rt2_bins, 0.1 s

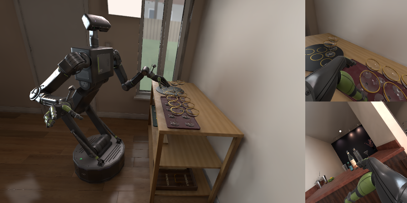R 314 -574 1030, 95 -30 -12, -23 -89 40, 96, tips 15 -12 123, 21 106 124, 4 106 125, -13 107 122, -28 104 102. L 550 250 979, 69 -34 -64, -45 -89 0, 96, tips 15 12 123, 21 -101 126, 4 -106 125, -13 -107 122, -28 -104 102. Base. Camera 792 -973 1386, -25 88 -42, 95 31 9

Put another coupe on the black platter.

0 128 128 128 128 128 128 0 128 128 128 128 128 128 128 128 128 128 128 128 128 128 128 128 127 128 128 128 128 0 128 128 128 128 128 128 128 128 128 128 128 128 128 128 128 128 128 128
